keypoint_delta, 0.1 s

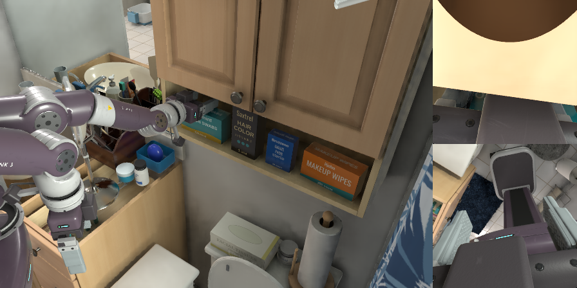R -256 609 474, 0 100 0, 17 0 -99, 94. L -32 602 997, 57 16 80, 81 0 -58, 65. Camera 703, 0 61 79, 100 -1 0

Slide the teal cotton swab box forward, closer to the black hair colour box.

R500500500 L494494481524502482476503516
